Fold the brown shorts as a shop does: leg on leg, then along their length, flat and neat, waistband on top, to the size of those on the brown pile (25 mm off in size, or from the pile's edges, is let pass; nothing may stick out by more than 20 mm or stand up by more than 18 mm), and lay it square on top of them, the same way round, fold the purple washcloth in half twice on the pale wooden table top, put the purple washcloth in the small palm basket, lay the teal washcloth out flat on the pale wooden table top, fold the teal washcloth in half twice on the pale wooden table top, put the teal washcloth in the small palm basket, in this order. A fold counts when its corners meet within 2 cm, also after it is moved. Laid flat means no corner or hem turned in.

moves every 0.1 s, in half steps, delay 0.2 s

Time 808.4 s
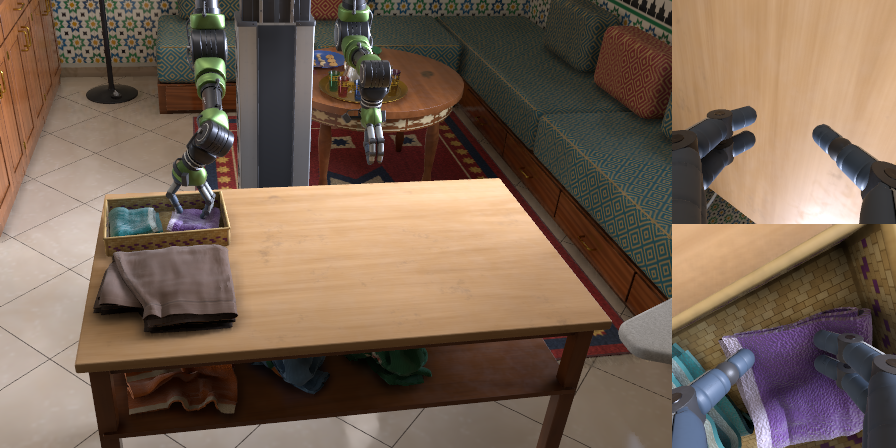C531 R412751670499600505599501487050t500466645i512533647m488533647e416665744 L534725709509587451484550585047t500533646i512469647m488468647e517669806

R496504512
R496504512t500499500
R496502512
R498502513m500499500
R498502510i500501499
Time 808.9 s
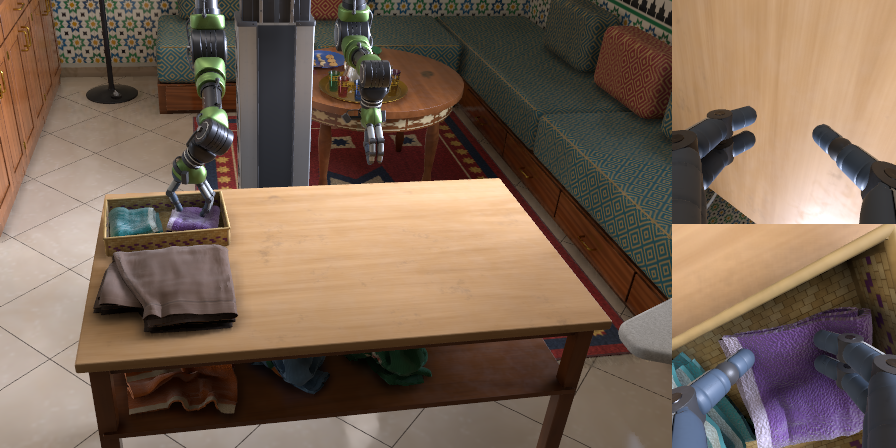C531 R411751673499600505599501487050t500466645i512533647m488533647e415666747 L534725709509587451484550585047t500533646i512469647m488468647e517669806

R499504509
R500504507
R500504507i500501500
hold
Ri500501501
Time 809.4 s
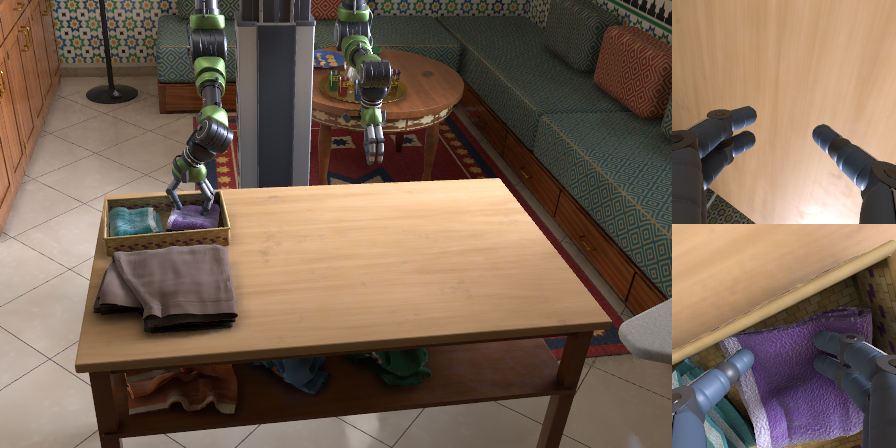C531 R411751675499600505599501487050t500466645i512533646m488533647e415666750 L534725709509587451484550585047t500533646i512469647m488468647e517669806

R499502502
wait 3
R499504504
hold
R498502506t500500501
R498502506
hold
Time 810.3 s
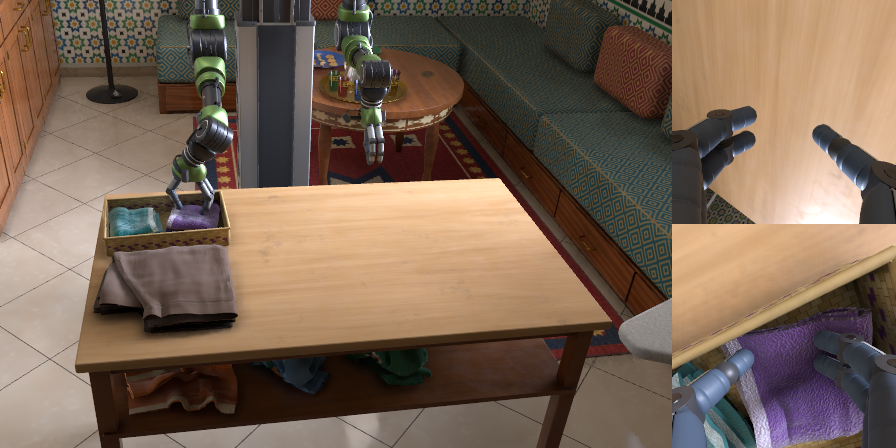C531 R411751676499600505599501487050t500466645i512533646m488533647e415666750 L534725709509587451484550585047t500533646i512469647m488468647e517669806

R499504504t500500499
hold
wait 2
R499500502i500501501
hold
R499498502
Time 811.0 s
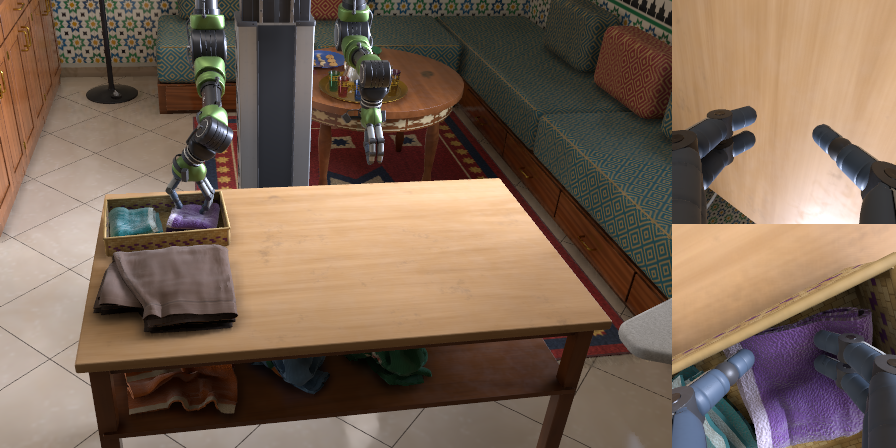C531 R411751677499600505599501487050t500466645i512533647m488533647e415667751 L534725709509587451484550585047t500533646i512469647m488468647e517669806

R502496501t500500501
R500492500i500501500
R501490498
R500484497m500501500
R502480494i500500499
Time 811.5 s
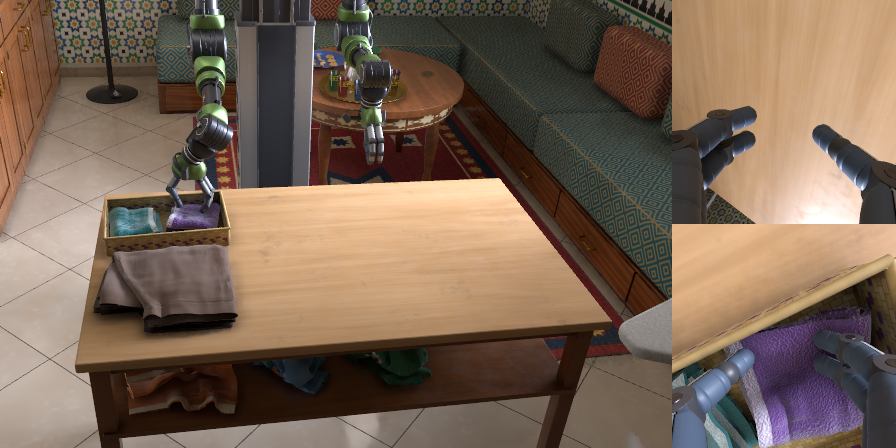C531 R411750676499600505599501487050t500466646i512533647m488533647e415667752 L534725709509587451484550585047t500533646i512469647m488468647e517669806

R502476490
R504474483
R500480483496498502500
R497488483495496504500
R494492484493492507500
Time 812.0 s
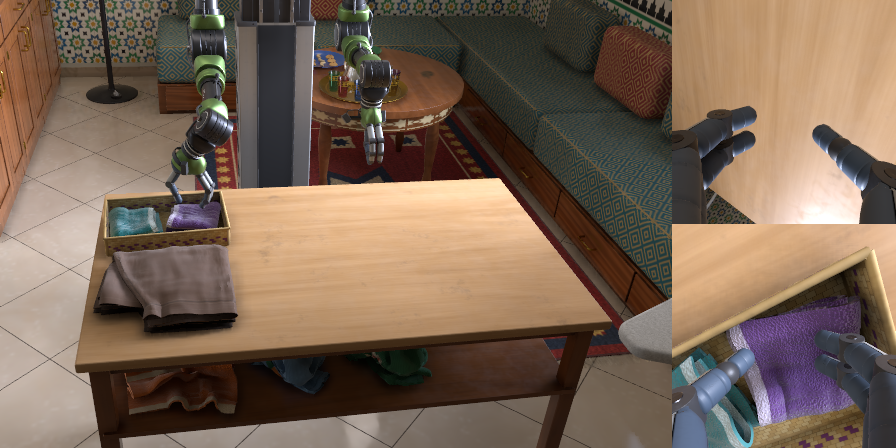C531 R411745675499600505599502487050t500466646i512533646m488533647e415667751 L534725709509587451484550585047t500533646i512469647m488468647e517669806

R492492480490490508500
R491492479489490509500
R490492476488490511500
R490492476488490511500
R492492477488488511500
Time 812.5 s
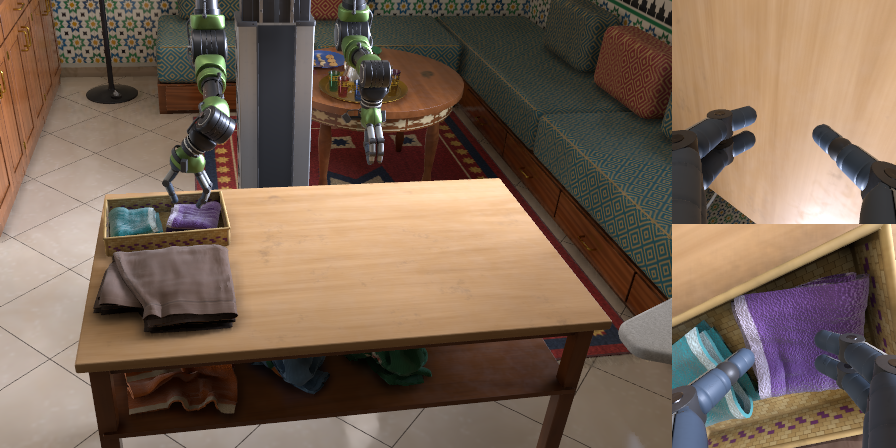C531 R410742669493600498600506493051t500466646i512533646m488533647e415667751 L534725709509587451484550585047t500533646i512469647m488468647e517669806

R491492481489490509500
R493494485491492506500
R496498492
hold
hold
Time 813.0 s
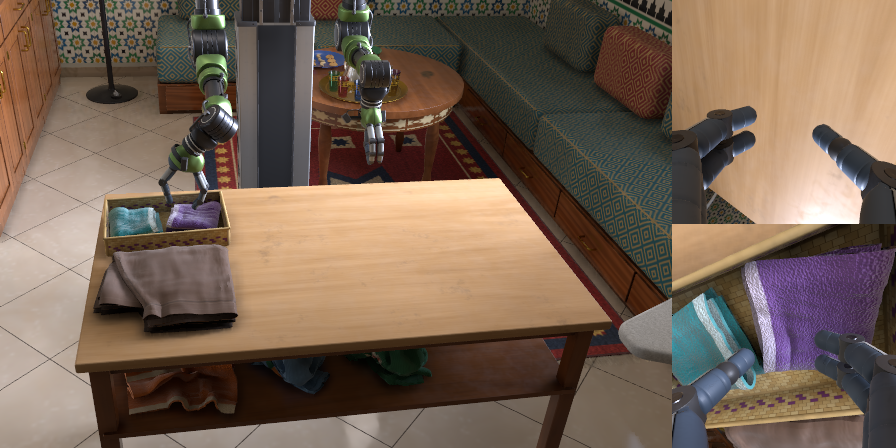C531 R408740664487599489599513500051t500466646i512533646m488533647e415667752 L534725709509587451484550585047t500533646i512469647m488468647e517669806

hold
R490500500501500498500
R480500498501498496500
R469502495503498492500
R463502494502498490500
R456502493504498488500
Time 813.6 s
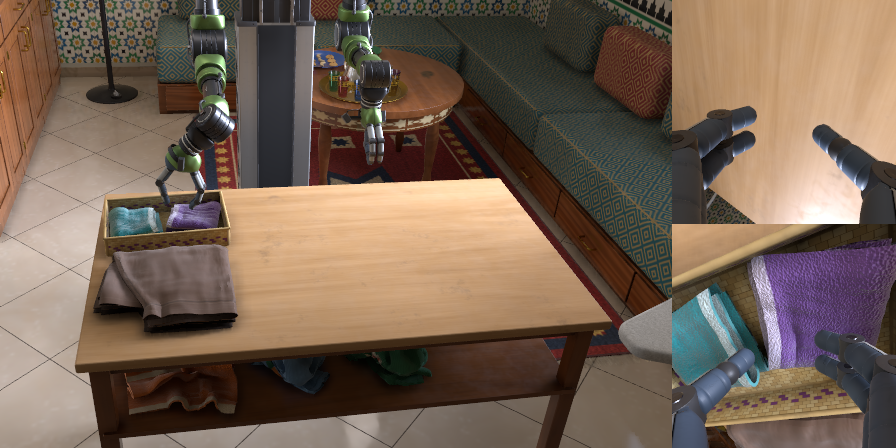C531 R405740664489599489599511501051t500466646i512533646m488533647e415667752 L534725709509587451484550585047t500533646i512469647m488468647e517669806

R451500493505498486500
R450500492506498485500
R450500492505496486500
R451502493506496487500
R456502493505498489500
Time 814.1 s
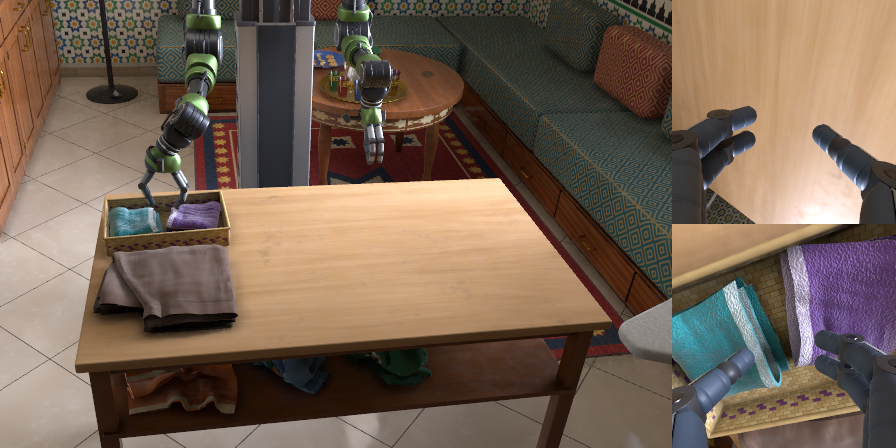C531 R395740662500600493600501503051t500466646i512533646m488533647e412667751 L534725709509587451484550585047t500533646i512469647m488468647e517669806

R463502494504498491500
R472500495503498492500
R482500497
hold
hold
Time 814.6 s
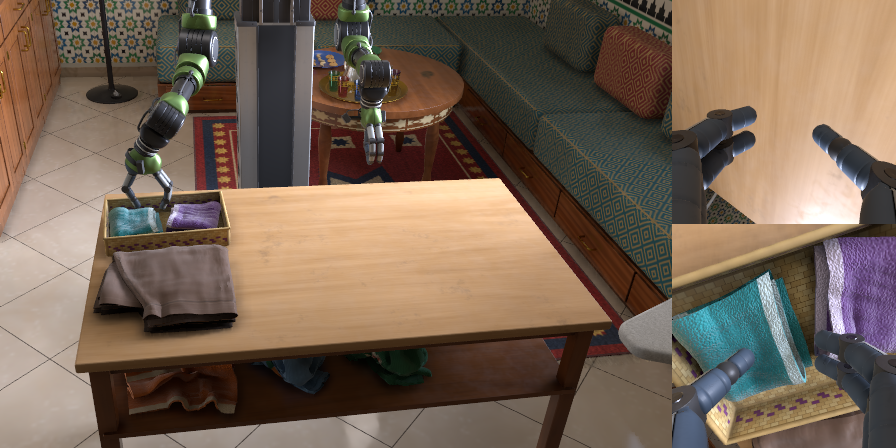C531 R387740660507600496600493505051t500466646i512533646m488533647e408665747 L534725709509587451484550585047t500533646i512469647m488468647e517669806

hold
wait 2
R501500508505498503500
R502500514510494507500
R505498521516490511500
R506498523520488514500
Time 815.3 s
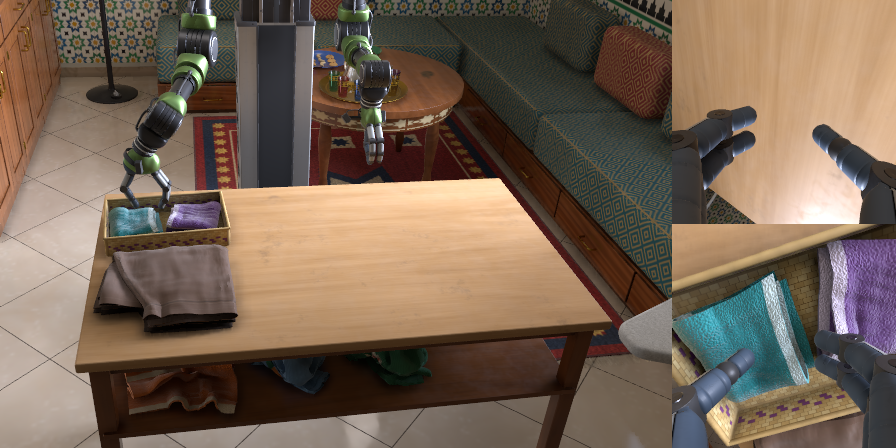C531 R386740661507600499600493506051t500466646i512533646m488533647e408665746 L534725709509587451484550585047t500533646i512469647m488468647e517669806

R506498526523486516500
R506498526524486514500
R506498523522488513500
R503498520516490511500
R501500513510494507500
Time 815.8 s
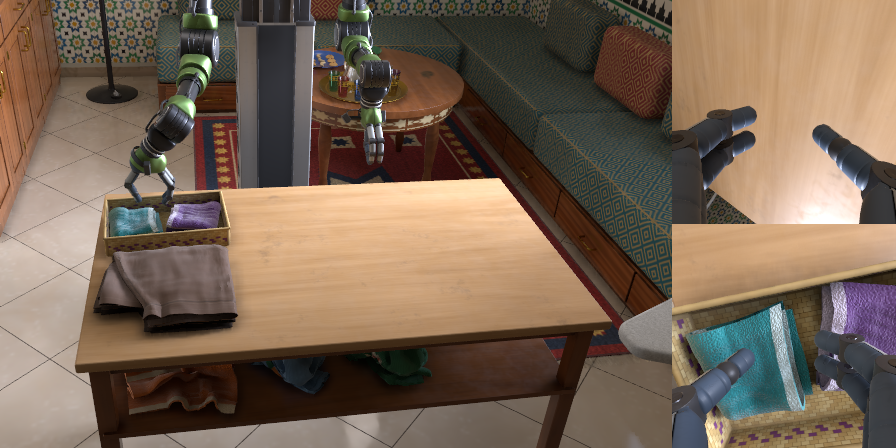C531 R387739666496599515599502515051t500466646i512533646m488533647e410665745 L534725709509587451484550585047t500533646i512469647m488468647e517669806

R500502507
hold
hold
hold
R515502503
R530502506
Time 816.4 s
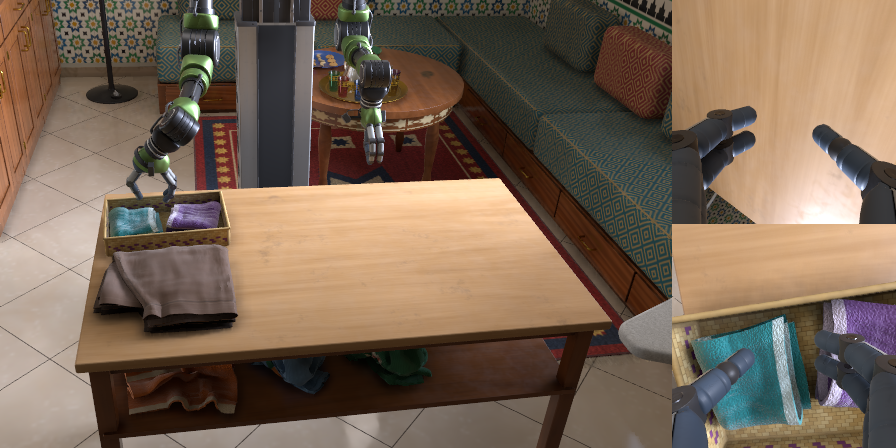C531 R387739668491597521598505519051t500466646i512533646m488533647e411664744 L534725709509587451484550585047t500533646i512469647m488468647e517669806

R546502511
R555502512
R561500514
R561500514
R554500511
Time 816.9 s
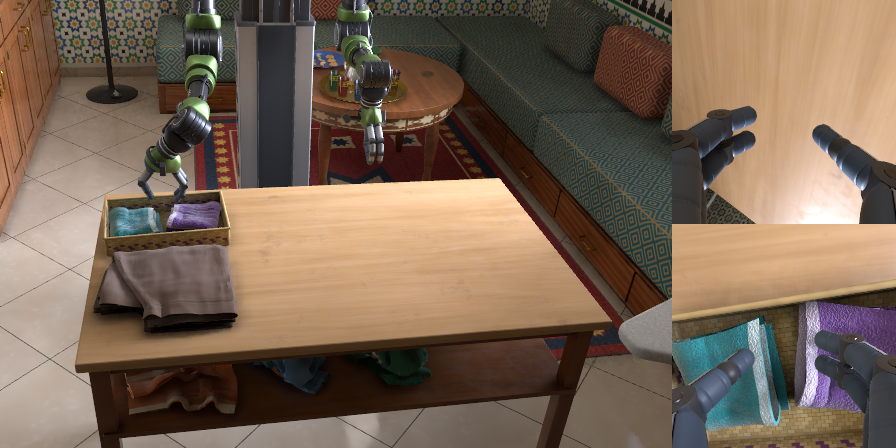C531 R394739670491597520598505519051t500466646i512533646m488533647e412665745 L534725709509587451484550585047t500533646i512469647m488468647e517669806

R543502508
R525502506
R512502504
hold
hold
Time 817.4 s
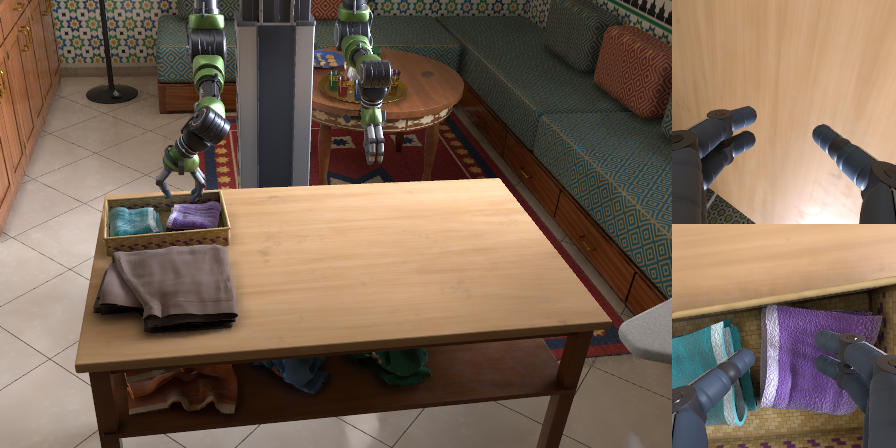C531 R406739672491597520598505519051t500466646i512534646m488533647e415665746 L534725709509587451484550585047t500533646i512469647m488468647e517669806

hold
R499496502497500500500t500492499i500508500m500508500 L500500503t500508500i500491500m500492500
R499490502496502499500t500483499i500516500m500516500 L499496504497500500500t500516500i500483500m500483500
R500482503491504499500t500476500i500524500m500524500 L498492506496500499500t500523500i500476500m500476500
R499478504488504499500t500474500i500527500m500527500 L499490509t500527500i500473500m500473500
R499474504488504499500t500475500i500526500m500524500 L499490509496500499500t500527499i500472499m500473499
